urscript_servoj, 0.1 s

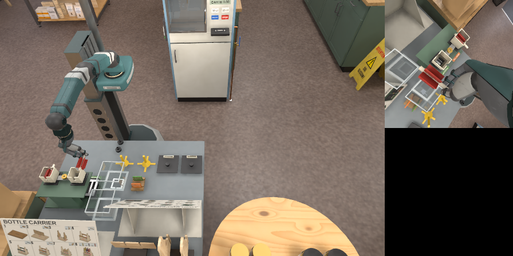R joints 90 59 34 88 91, 88 -676 1069, 60 1 -80, -80 4 -60, 4, tips 15 37 124, 24 55 126, 6 56 125. Torso joints 664. Base. Camera 695 -1340 2067, -7 64 -76, 100 5 -5
servoj([1.5786, 1.0347, 0.5966, 1.5424, 1.5854])
rq_move(245)
set_thumb([0.015, 0.037, 0.124])
set_index([0.024, 0.055, 0.126])
set_middle([0.006, 0.056, 0.125])
set_torso([0.664])
set_base([0.000, 0.000, 0.0000])

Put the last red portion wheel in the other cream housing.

servoj([1.5778, 1.0344, 0.5969, 1.5421, 1.5863])
rq_move(255)
set_thumb([0.017, 0.055, 0.117])
set_index([0.021, 0.044, 0.121])
set_middle([0.006, 0.049, 0.121])
set_base([-0.036, 0.000, 0.0040])
